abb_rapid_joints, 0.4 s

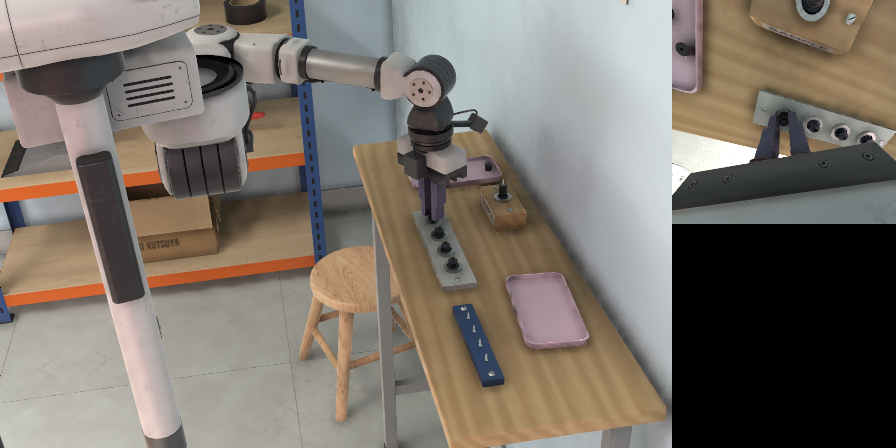R joints -82 89 93 127 93 88 116, 608 124 835, 1 0 -100, 33 -94 0, 14. Torso joints 599. Base. Camera 120 -1015 1579, 23 82 -52, 95 -31 -7
MoveAbsJ [-82.0,89.2,93.1,126.5,92.9,87.6,115.8], vmax, fine, tool0;
g_MoveTo 13.7;
Set_torso [598.8];
Set_base [0.0,0.0,0.0];

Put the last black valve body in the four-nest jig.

MoveAbsJ [-82.0,88.9,93.6,126.5,93.4,87.3,115.7], vmax, fine, tool0;
g_MoveTo 26.7;
